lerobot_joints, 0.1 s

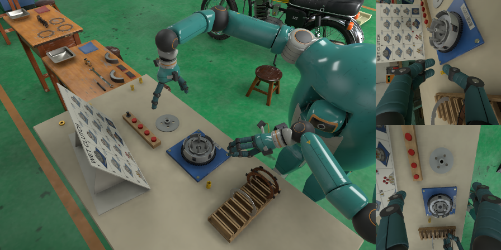R joints 94 77 -68 83 98 -96 -164, 524 -378 203, -1 -1 -100, -98 -19 2, 126, tips 0 -75 146, 12 74 147, -12 74 147. L joints 80 35 -75 129 17 -77 89, 429 -85 122, 66 -50 -57, -57 16 -80, 15, tips 0 17 145, 12 -15 147, -12 -15 147. Torso joints 461. Base. Camera 863 310 848, -36 -59 -72, -86 51 1
{"right_j1.pos": 93.6, "right_j2.pos": 77.4, "right_j3.pos": -68.0, "right_j4.pos": 82.6, "right_j5.pos": 98.3, "right_j6.pos": -96.4, "right_j7.pos": -163.8, "right_grip.pos": 100, "right_thumb_x.pos": 0.0, "right_thumb_y.pos": -74.9, "right_thumb_z.pos": 145.6, "right_index_x.pos": 11.5, "right_index_y.pos": 73.7, "right_index_z.pos": 146.7, "right_middle_x.pos": -11.5, "right_middle_y.pos": 73.7, "right_middle_z.pos": 146.7, "left_j1.pos": 79.5, "left_j2.pos": 35.3, "left_j3.pos": -75.1, "left_j4.pos": 129.1, "left_j5.pos": 17.2, "left_j6.pos": -76.8, "left_j7.pos": 89.1, "left_grip.pos": 12, "left_thumb_x.pos": 0.0, "left_thumb_y.pos": 17.0, "left_thumb_z.pos": 145.3, "left_index_x.pos": 11.5, "left_index_y.pos": -14.8, "left_index_z.pos": 146.7, "left_middle_x.pos": -11.5, "left_middle_y.pos": -14.9, "left_middle_z.pos": 146.7, "t1.pos": 460.6, "forward.pos": 0.0, "left.pos": 0.0, "turn_left.pos": 0.0}

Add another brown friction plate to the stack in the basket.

{"right_j1.pos": 93.6, "right_j2.pos": 77.3, "right_j3.pos": -68.0, "right_j4.pos": 82.5, "right_j5.pos": 98.3, "right_j6.pos": -96.3, "right_j7.pos": -163.8, "right_grip.pos": 100, "right_thumb_x.pos": 0.0, "right_thumb_y.pos": -74.9, "right_thumb_z.pos": 145.6, "right_index_x.pos": 11.5, "right_index_y.pos": 73.6, "right_index_z.pos": 146.8, "right_middle_x.pos": -11.5, "right_middle_y.pos": 73.6, "right_middle_z.pos": 146.8, "left_j1.pos": 84.4, "left_j2.pos": 36.7, "left_j3.pos": -64.5, "left_j4.pos": 127.6, "left_j5.pos": 46.1, "left_j6.pos": -89.8, "left_j7.pos": 91.1, "left_grip.pos": 11, "left_thumb_x.pos": 0.0, "left_thumb_y.pos": 17.0, "left_thumb_z.pos": 145.6, "left_index_x.pos": 11.5, "left_index_y.pos": -14.9, "left_index_z.pos": 146.7, "left_middle_x.pos": -11.5, "left_middle_y.pos": -15.1, "left_middle_z.pos": 146.7, "t1.pos": 460.5, "forward.pos": 0.0, "left.pos": -0.1, "turn_left.pos": 0.0}
